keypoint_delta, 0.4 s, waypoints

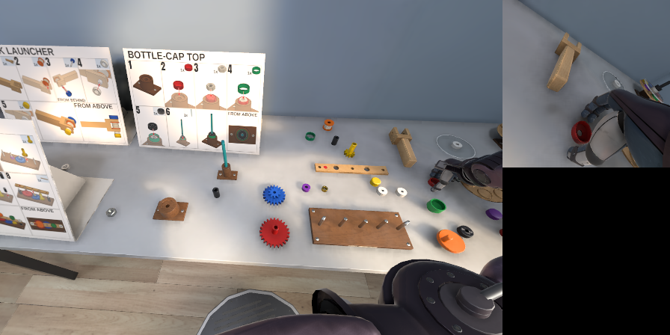R 551 509 343, 0 100 0, 54 0 84, 45, tips 13 10 104, 20 68 105, 5 68 105, -9 34 56, -18 33 50. Base. Head -16 52. Camera 521, 0 79 62, 100 0 0

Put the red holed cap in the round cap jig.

R500497499505500509493500491t500505500i500495500m500495500r500500500l500499500 B500500500
